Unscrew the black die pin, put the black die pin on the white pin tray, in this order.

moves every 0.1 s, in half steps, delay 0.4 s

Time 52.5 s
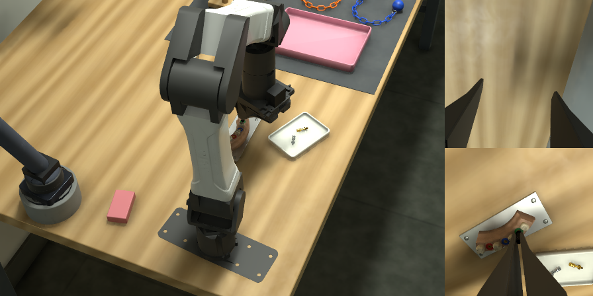C549 R492755485499600500567500574005 L393739568499600497414501550075

R502492500500380500505
R502490502500378500500
R502490502502378500500
R502490502502378500500
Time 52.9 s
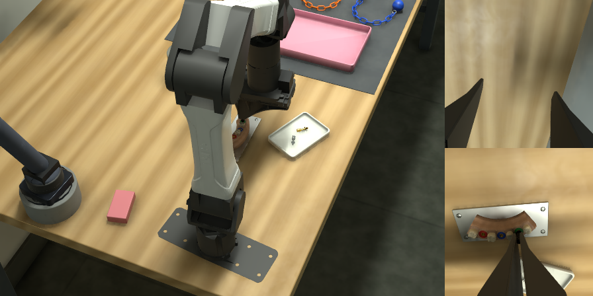C549 R492755485500600501517499599005 L393739568499600497414501550075

R504490503502378500500
R504490503500380500500
R504490503500378498500
R504490503502378498500
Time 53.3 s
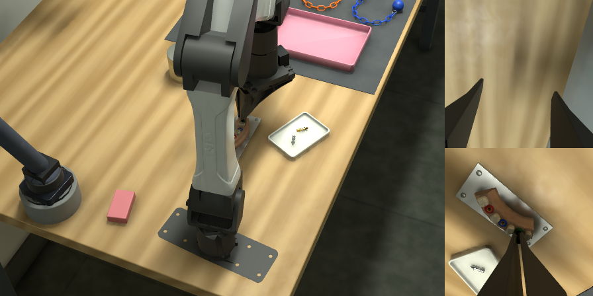C549 R492755485499600501432499573005 L393739568499600497414501550075

R504490501502378498500
R504490501502378498500
R504490499504378499500
R504490499504378499500
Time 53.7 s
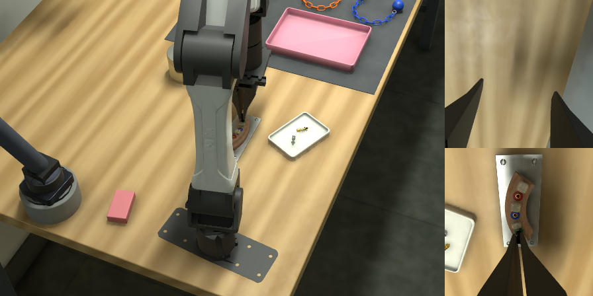C549 R492755485498600500401498510005 L393739568499600497414501550075

R504490499504378499500
R506490499504378499500
R506490499504382499500
R506490499506390497500
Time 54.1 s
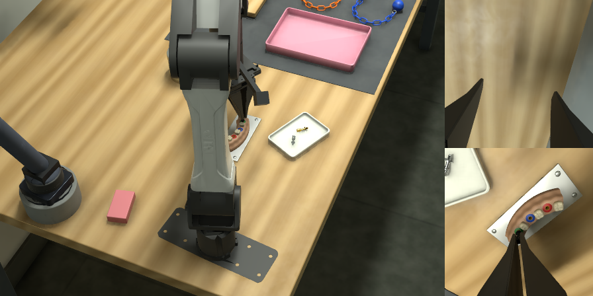C549 R492755485497600500432498427005 L393739568499600497414501550075

R506490499507404495500
R504490499505440497500
hold
hold
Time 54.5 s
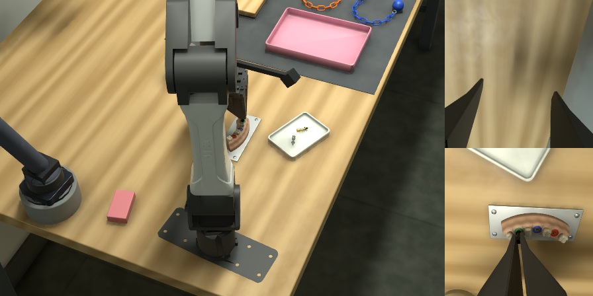C549 R492755485495600499497499400005 L393739568499600497414501550075

hold
R506490499503506496516
R506492499503516496500
R506492499501540496500
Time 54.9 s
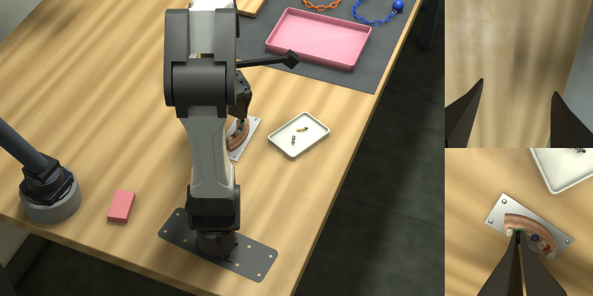C549 R492755485496600499541501409005 L393739568499600497414501550075

R506492497499564496500
R506492499497590495500
R504496499496608497500
R500500498496620497500
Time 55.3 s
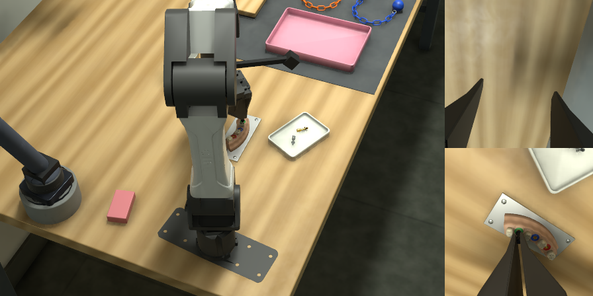C549 R492755485496600500535501406005 L393739568499600497414501550075

R500500498496620497500
R500498500496620497500
R502498500498620500500
R502498500498622500500
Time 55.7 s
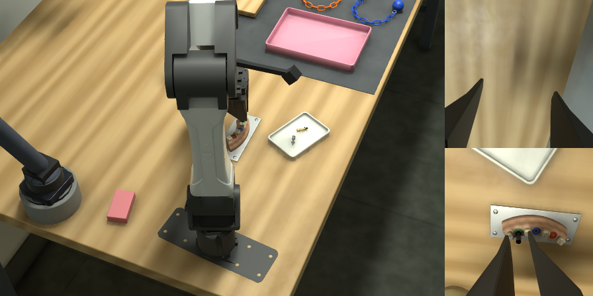C549 R492754485497600501482500402021 L393739568499600497414501550075

R502500500498622500500
R502500502498620500500
R502500502498620500500
R501500504498622500500
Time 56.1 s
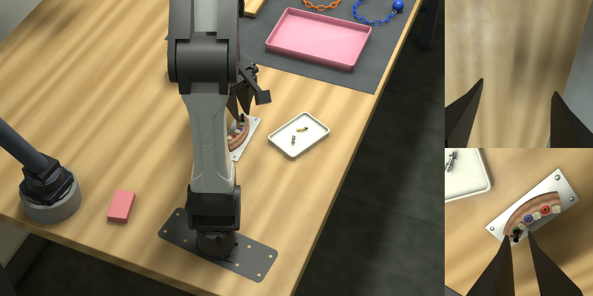C549 R492754484498600501416499445021 L393739568499600497414501550075

R501500504498624500500
R500502500498624500500
R501502496498622500500
R501500496498620500500
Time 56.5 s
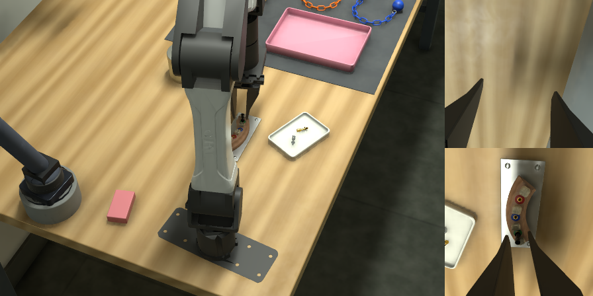C549 R492754484498600501403498524021 L393739568499600497414501550075

R502500500500620498500
R502500500500620498500
R502502500500618498500
R504502499498606498500
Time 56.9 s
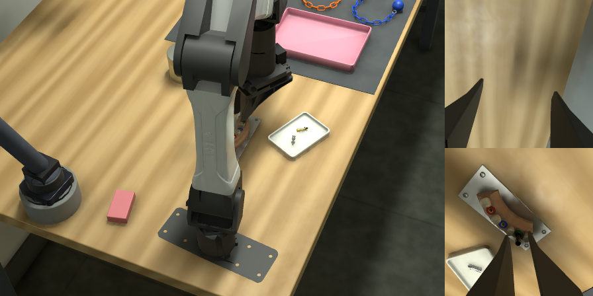C549 R491755485498600500462500593021 L393739568499600497414501550075

R504502499500586500485
R504500499500558500500
hold
R501498496500480498500
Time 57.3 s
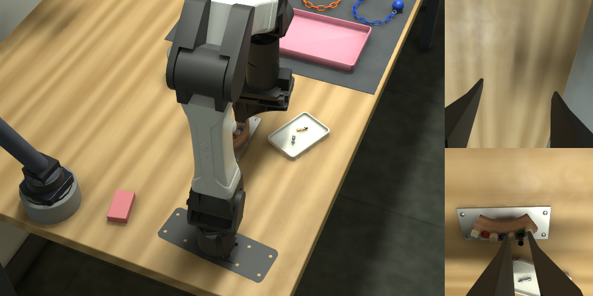C549 R491755485499600500540500592021 L393739568499600497414501550075

R501498496500438498500
R500496498500404500497
R500496498500388500500
R502494500500382500500
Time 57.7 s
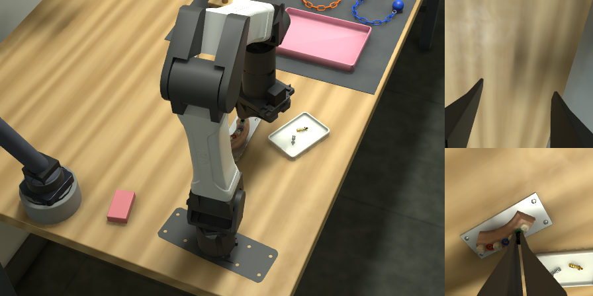C549 R492755485499600500566501575005 L393739568499600497414501550075

R502494500500380500505
R504492501500378500500
R504490503502378500500
R504490503500378500500
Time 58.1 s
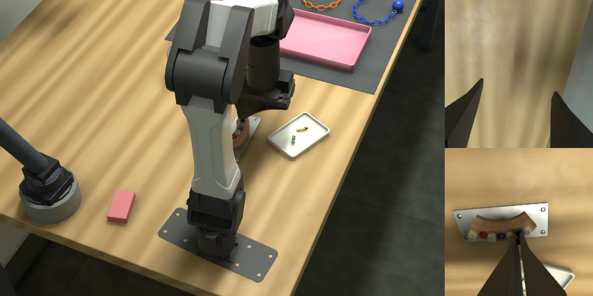C549 R492755485500600501508499600005 L393739568499600497414501550075

R504490503502378498500
R504490503502378498500
R504490503502378498500
R503490505502378498500
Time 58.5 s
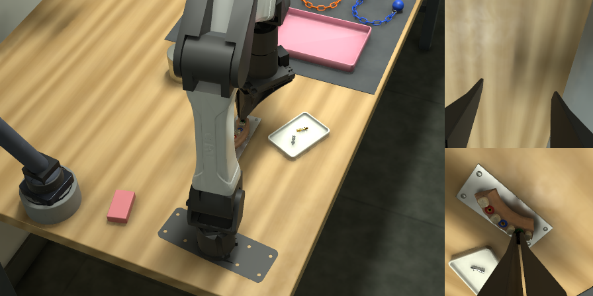C549 R492755485498600501440499580005 L393739568499600497414501550075

R504490503502378498500
R504490503502376498500
R504488501504378499500
R504488501504378499500
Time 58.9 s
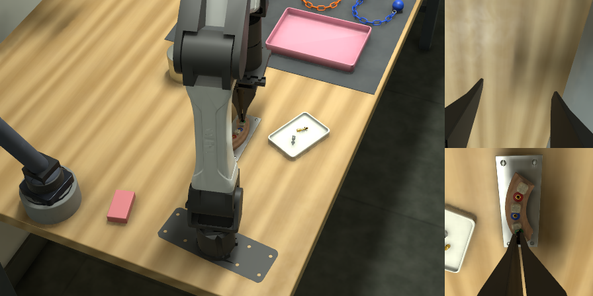C549 R492755485498600500401498511005 L393739568499600497414501550075

R506490501504378499500
R506490501506378499500
R506488501506380499500
R506490499505390497500
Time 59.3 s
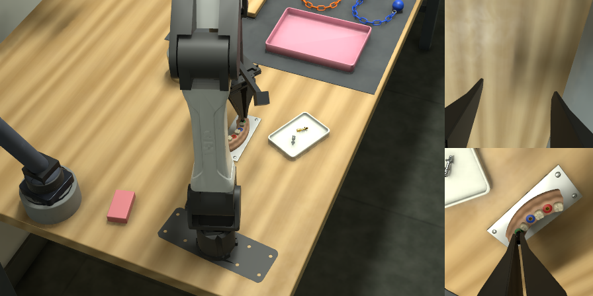C549 R492755485497600499425498434005 L393739568499600497414501550075

R504490501505404497500
R504490499505440497500
R504490499
R504490499503494496500
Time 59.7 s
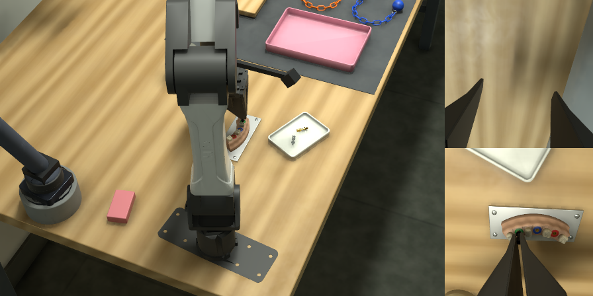C549 R492755485496600499497499400005 L393739568499600497414501550075

hold
R506490499502500498516
R506490499502506498500
R504492499502516498500
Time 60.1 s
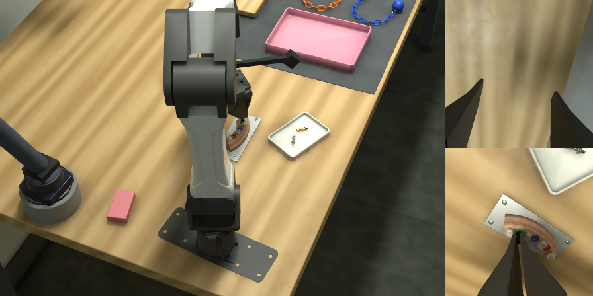C549 R492755486497600499540501409005 L393739568499600497414501550075

R504492499503540496500
R506492501501564496500
R503494505500588498500
R499498504498606498500
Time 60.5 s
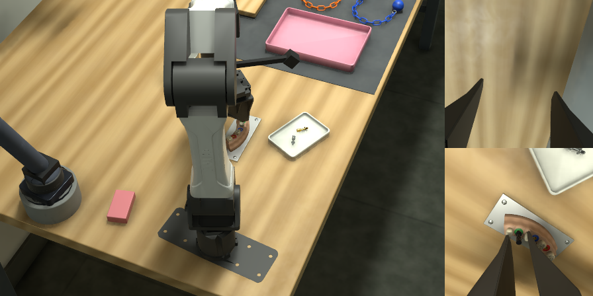C549 R492755485496600499539501408021 L393739568499600497414501550075

R498500502496616497500
R498498502498620500500
R498498502498620500500
R502498502498622500500
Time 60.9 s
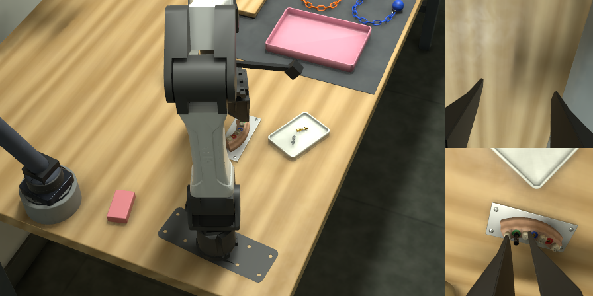C549 R493754485498600501492500400021 L393739568499600497414501550075

R502500502498622500500
R502500500498622500500
R500500500498622500500
R500500502498622500500
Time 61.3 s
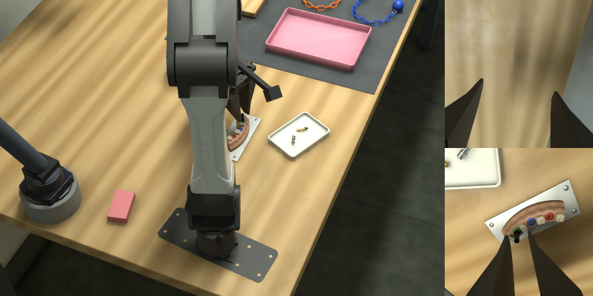C549 R492754484498600501429499430021 L393739568499600497414501550075

R501500504498620500500
R502500502498622500500
R502500500498620500500
R501502496498622500500
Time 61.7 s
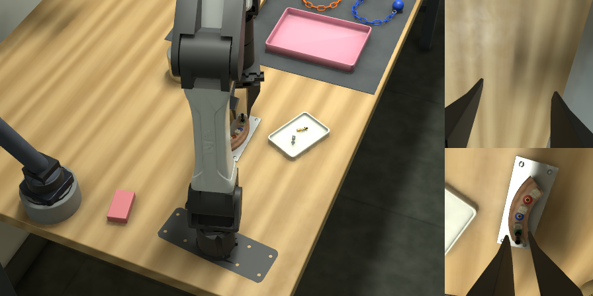C549 R492754484498600501400498505021 L393739568499600497414501550075

R500502498498622500500
R502500498500622498500
R502500500500620498500
R502500498500618498500
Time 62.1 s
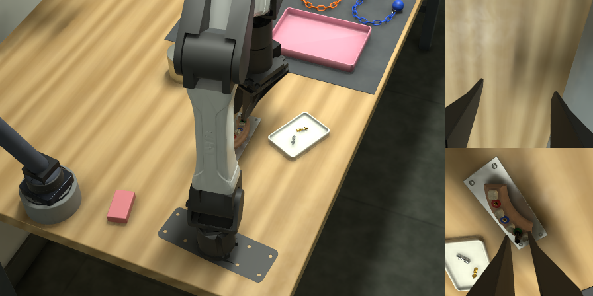C549 R492754485499600500436499577021 L393739568499600497414501550075

R502502498498604500500
R504502499500584500485
R504502499500556498500
R503500496500528498500
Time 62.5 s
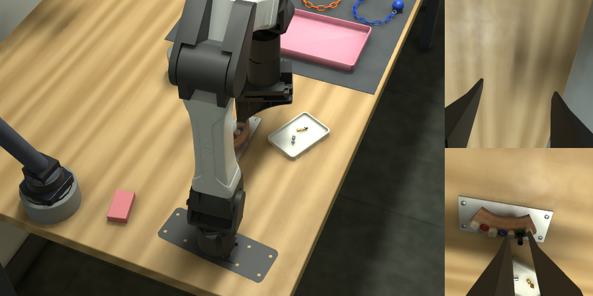C549 R491755485499600500512500599021 L393739568499600497414501550075

R501498496500480500500
R500496498500436500500
R500496498500404498497
R500494498500388500500
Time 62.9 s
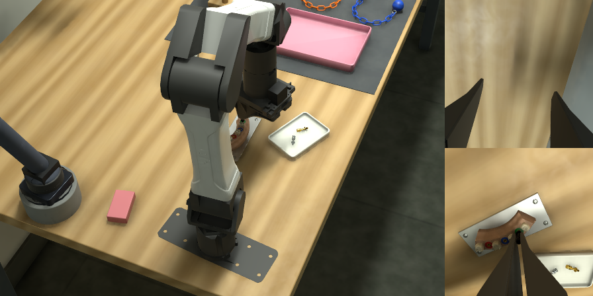C549 R491755485499600500565500576005 L393739568499600497414501550075

R500492498500382500500
R502490500500380500505
R502488500500380500500
R504486503500376500500
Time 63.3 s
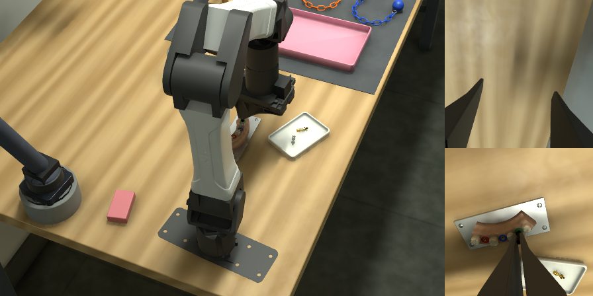C549 R492755485500600501536499593005 L393739568499600497414501550075

R504486503502378500500
R504484503502378500500
R504484503502378498500
R504484503502380498500
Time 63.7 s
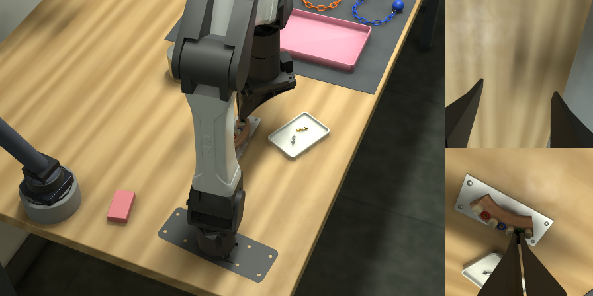C549 R492755485499600500449499586005 L393739568499600497414501550075

R504484503502378498500
R504484503502378498500
R504484503504378499500
R504484501504378499500
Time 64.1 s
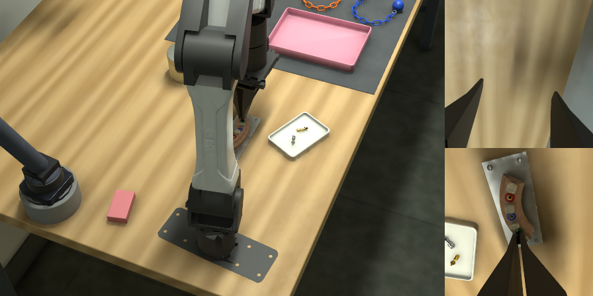C549 R492755485498600500405498531005 L393739568499600497414501550075

R504482501506378499500
R506482501506378499500
R506482501506378499500
R506480501506382497500
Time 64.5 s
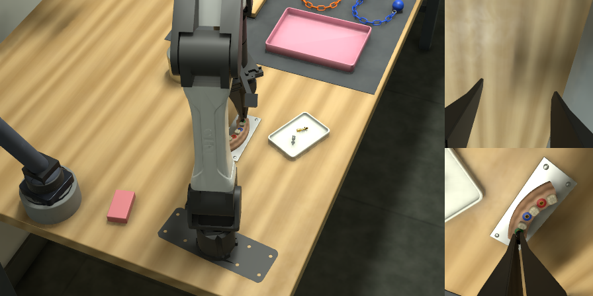C549 R492755485498600499419497442005 L393739568499600497414501550075

R506480501506390497500
R506480501506406497500
R504480501506440497500
hold
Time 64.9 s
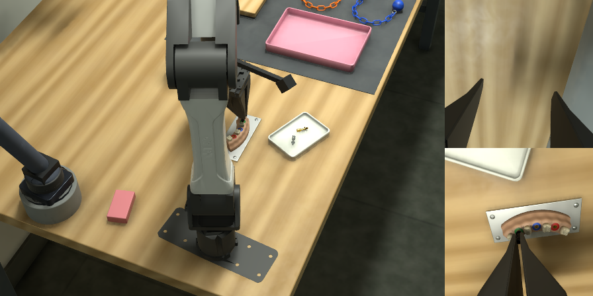C549 R492755485496600499478498403005 L393739568499600497414501550075

hold
hold
R506482501505506497516
R504482501505516497500
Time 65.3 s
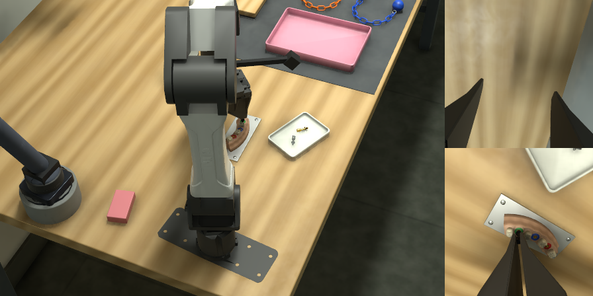C549 R492755485496600498540500408005 L393739568499600497414501550075

R506482499503540496500
R504484499501562496500
R502490500501590496500
R500500500496608497500
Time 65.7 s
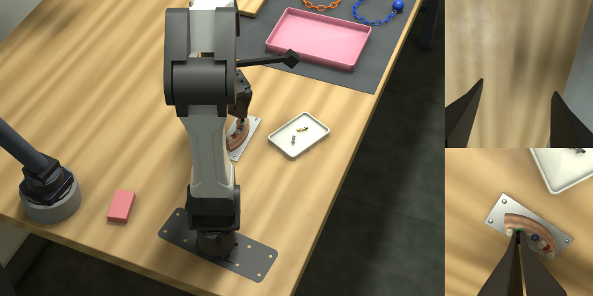C549 R492755485496600498540500408009 L393739568499600497414501550075

R500504498496616499500
R500504502496618497500
R500504502498622498500
R501504504498622498500
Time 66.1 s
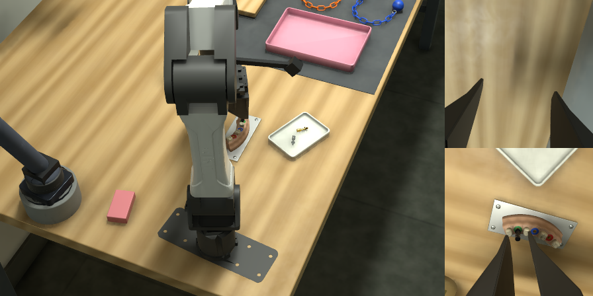C549 R492753485498600501491501400021 L393739568499600497414501550075

R504502503498622498500
R503500505498622498500
R502500502500622500500
R502500502500622500500
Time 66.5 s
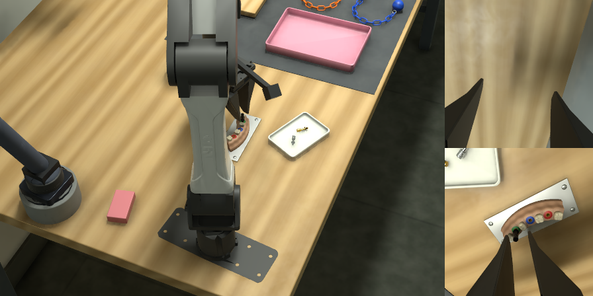C549 R492754484498600500422499437021 L393739568499600497414501550075

R502500502498620500500
R500500502498622500500
R500502500498622500500
R500502498500622500500
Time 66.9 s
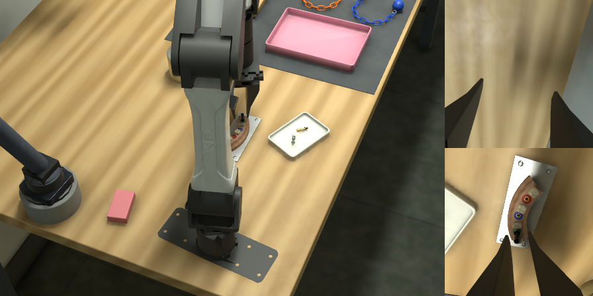C549 R492754484499600500400498505021 L393739568499600497414501550075

R502500498500624498500
R502500498500622498500
R502500500500622500500
R502502500500618500500
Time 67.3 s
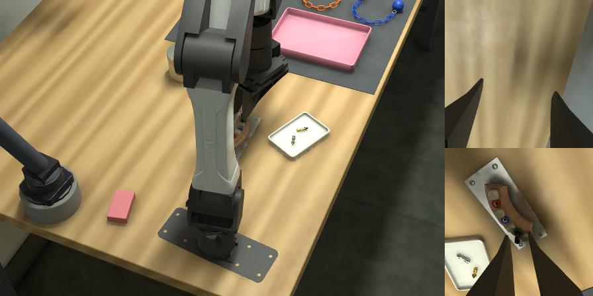C549 R491754485499600500443499582021 L393739568499600497414501550075

R502502500500606500500
R502502498500584500485
R502500498500556498500
R500500498500528498500
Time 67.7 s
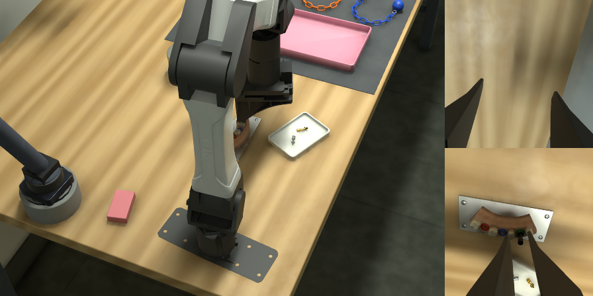C549 R491755485499600500522500598021 L393739568499600497414501550075

R498498498500480500500
R498496500502436500500
R498494500502402500497
R500492500500388500500
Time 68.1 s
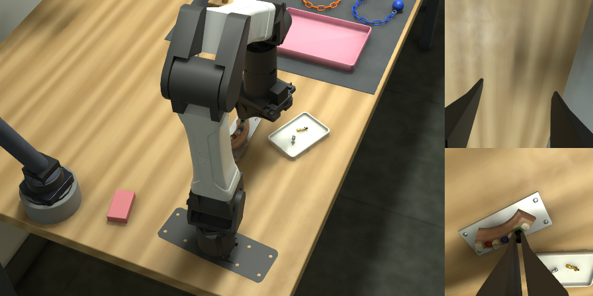C549 R492755485499600500567501575005 L393739568499600497414501550075

R500490500500380502500
R502488502500380502505
R502488502502386500500
R502486502502404500500
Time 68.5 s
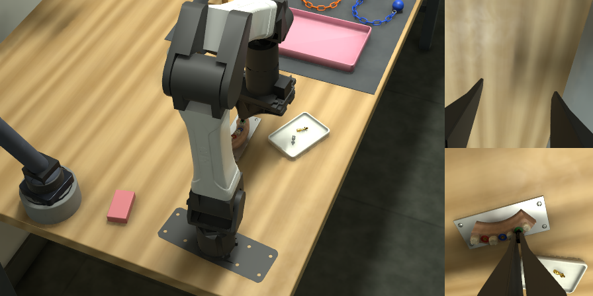C549 R492755485500600501537499593005 L393739568499600497414501550075

R500486502502438500500
hold
hold
hold
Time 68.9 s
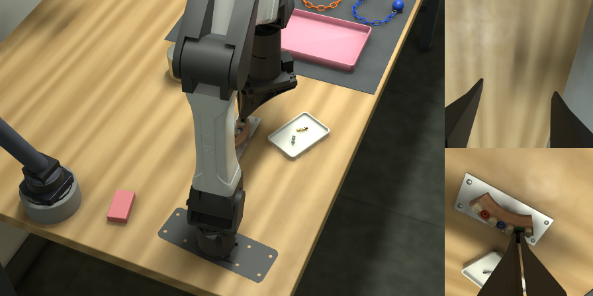C549 R492755485499600500460499591005 L393739568499600497414501550075

R498502500
hold
hold
hold
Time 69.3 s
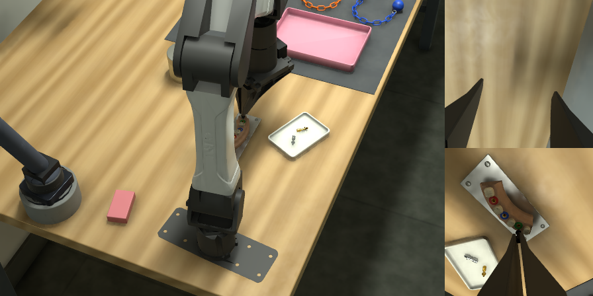C549 R492753485499600502437498578005 L393739568499600497414501550075

R502482500503498494500
R510464497508496489500
R540460491514496484500
R571468483519496480500
R594482474519496478500
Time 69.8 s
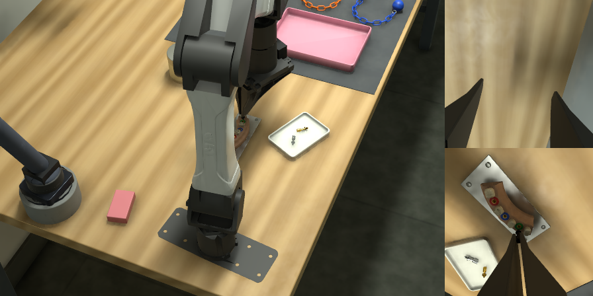C549 R492753485499600501437498578005 L393739568499600497414501550075

R599496469519496476500
R589510470517496478500
R576520472517496478500
R558524478515496480500
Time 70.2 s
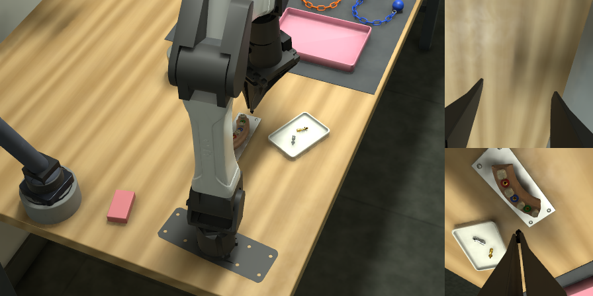C549 R502747483510599510435498576005 L393739568499600497414501550075

R541522483512498484500
R523512491508498489500
hold
hold
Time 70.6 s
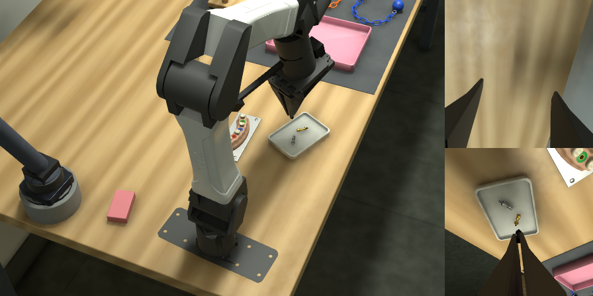C549 R518750478523595522433499574005 L393739568499600497414501550075

hold
R506506499
R510516499
R514526502500500500500
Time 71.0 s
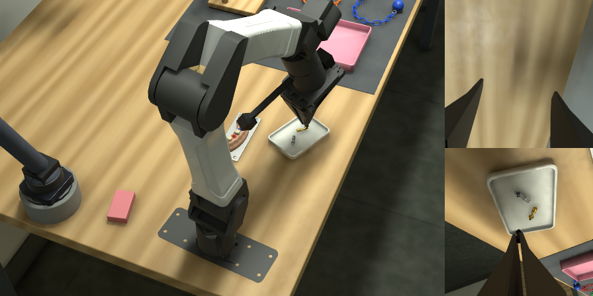C549 R522752477528592526432500573005 L393739568499600497414501550075

R512536502498500502500
R508536499
R503532494
R499526494497500504500
R497522495
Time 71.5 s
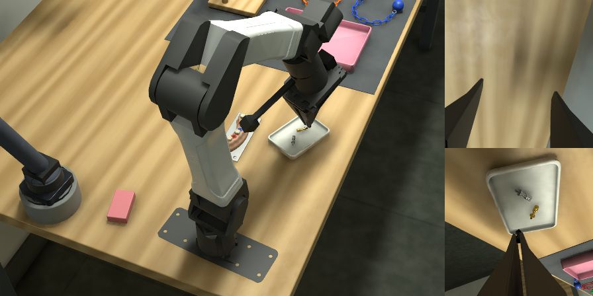C549 R524754478529592527432499574005 L393739568499600497414501550075

R498516498
hold
hold
R500500500500500500500
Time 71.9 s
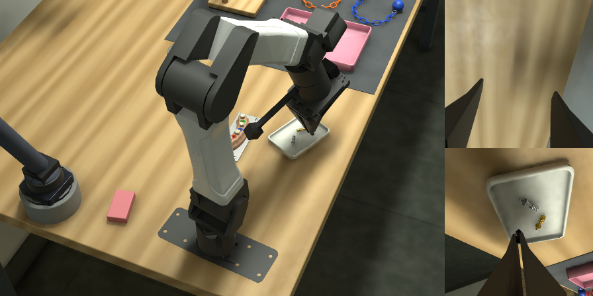C549 R524759477528592526433500574005 L393739568499600497414501550075

hold
hold
hold
R500500500500500500512
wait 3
R498494498
R491476491498500502500
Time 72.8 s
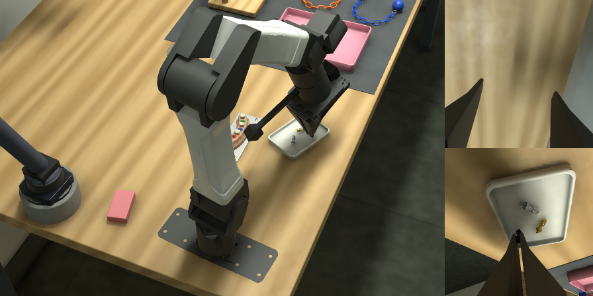C549 R524759478528592526432500574016 L393739568499600497414501550075

R486450486500500502533
R486420486
R487410490504500499536
R489420492502500498500
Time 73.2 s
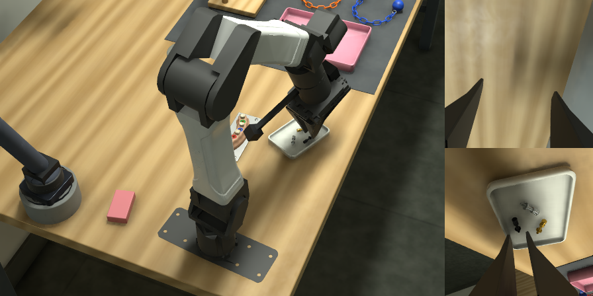C549 R524759477528593526432500574017 L393739568499600497414501550075

R489442492
R492468497
hold
R499490504
